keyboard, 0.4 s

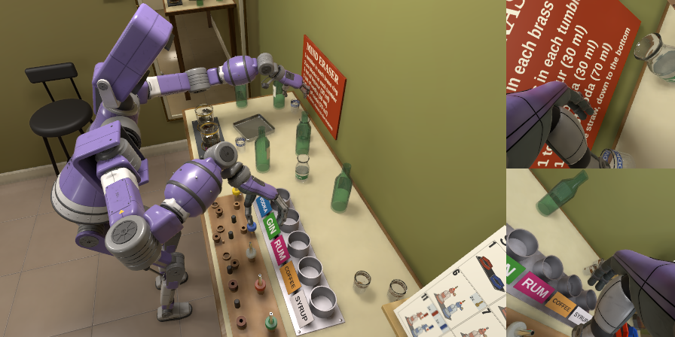R 1 754 588, 2 90 -43, 100 1 7, 64, tips 15 7 124, 21 87 125, 4 86 125, -13 87 121. L 156 823 1342, 17 91 39, -97 9 22, 73, tips 15 -3 125, 23 -91 126, 7 -91 126, -10 -40 66. Base. Camera 956, -3 69 73, 100 4 0

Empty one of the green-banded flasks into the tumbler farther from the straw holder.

L> d3 r11 s42 k15 q8 j1
